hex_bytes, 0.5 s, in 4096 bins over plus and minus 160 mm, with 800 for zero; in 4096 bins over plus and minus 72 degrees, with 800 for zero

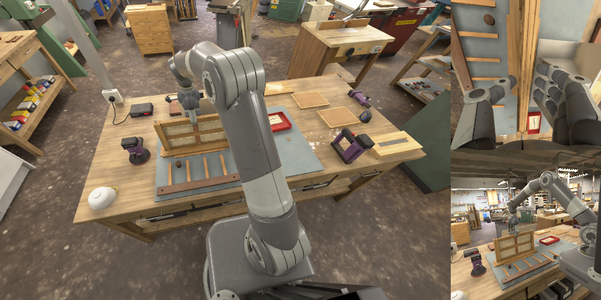R -163 594 652, -1 100 9, -21 -9 97, 36, tips 0 -31 176, 30 28 178, 0 28 178, -30 29 178. Base. Head -11 53. Camera 847, 0 80 60, 100 0 0

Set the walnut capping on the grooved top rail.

8604FA65E8098058009CB80077580180089280180088F80180088B801800800800800800
